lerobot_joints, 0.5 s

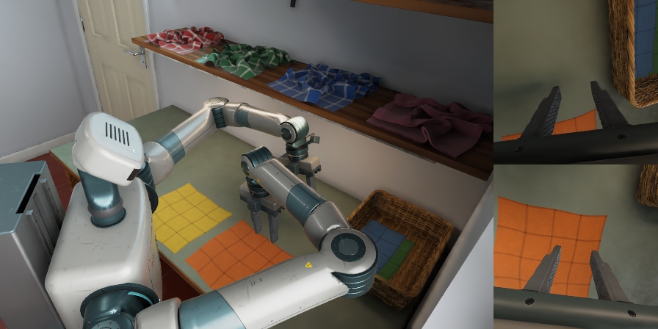R joints 103 -1 -85 109 -84 95 -105, 440 117 903, 15 -4 -99, 57 -81 12, 51. L joints 95 52 -82 110 95 -82 94, 606 230 903, 19 -25 -95, 55 -78 31, 53. Torso joints 541. Base. Camera 208 -545 1647, 20 79 -58, 98 -21 4
{"right_j1.pos": 102.6, "right_j2.pos": -0.9, "right_j3.pos": -85.2, "right_j4.pos": 109.3, "right_j5.pos": -84.0, "right_j6.pos": 95.4, "right_j7.pos": -105.1, "right_grip.pos": 40, "left_j1.pos": 95.4, "left_j2.pos": 52.2, "left_j3.pos": -82.1, "left_j4.pos": 110.5, "left_j5.pos": 95.3, "left_j6.pos": -82.4, "left_j7.pos": 94.2, "left_grip.pos": 41, "t1.pos": 540.8, "forward.pos": 0.0, "left.pos": 0.0, "turn_left.pos": 0.0}

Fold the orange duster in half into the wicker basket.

{"right_j1.pos": 100.1, "right_j2.pos": -0.1, "right_j3.pos": -83.3, "right_j4.pos": 122.4, "right_j5.pos": -80.3, "right_j6.pos": 92.6, "right_j7.pos": -92.1, "right_grip.pos": 43, "left_j1.pos": 97.6, "left_j2.pos": 48.8, "left_j3.pos": -84.9, "left_j4.pos": 122.5, "left_j5.pos": 96.9, "left_j6.pos": -89.3, "left_j7.pos": 109.6, "left_grip.pos": 43, "t1.pos": 541.9, "forward.pos": 0.0, "left.pos": 0.0, "turn_left.pos": 0.0}
